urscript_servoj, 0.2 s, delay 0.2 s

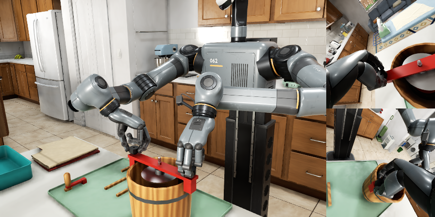R joints 63 22 -24 43 -103 110 76, 596 -79 237, 0 1 -100, -62 78 1, 25, tips 19 25 124, 25 67 124, 6 67 124, -13 41 66. L joints 54 56 -58 115 39 -85 81, 606 143 238, -1 -1 -100, -97 -24 1, 27, tips 16 -25 123, 25 -68 124, 6 -68 124, -13 -40 66. Torso joints 717. Camera 1134 516 576, -73 -63 -26, -65 76 -3
servoj([1.0914, 0.3917, -0.4138, 0.7474, -1.7966, 1.9229, 1.3190]) # right
rq_move(189) # right
set_thumb([0.019, 0.025, 0.124]) # right
set_index([0.025, 0.067, 0.124]) # right
set_middle([0.006, 0.067, 0.124]) # right
set_ring([-0.013, 0.041, 0.066]) # right
servoj([0.9433, 0.9838, -1.0078, 2.0074, 0.6847, -1.4834, 1.4084]) # left
rq_move(184) # left
set_thumb([0.016, -0.025, 0.123]) # left
set_index([0.025, -0.068, 0.124]) # left
set_middle([0.006, -0.068, 0.124]) # left
set_ring([-0.013, -0.040, 0.066]) # left
set_torso([0.717])

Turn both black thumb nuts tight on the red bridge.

servoj([1.1033, 0.3861, -0.4216, 0.7272, -1.7991, 1.9287, 1.2996]) # right
rq_move(232) # right
set_thumb([0.018, 0.039, 0.120]) # right
set_index([0.025, 0.061, 0.123]) # right
set_middle([0.006, 0.059, 0.122]) # right
set_ring([-0.013, 0.041, 0.061]) # right
servoj([0.9522, 0.9710, -1.0138, 1.9943, 0.6821, -1.5070, 1.4240]) # left
rq_move(230) # left
set_thumb([0.018, -0.040, 0.120]) # left
set_index([0.025, -0.061, 0.123]) # left
set_middle([0.006, -0.062, 0.123]) # left
set_ring([-0.013, -0.040, 0.062]) # left
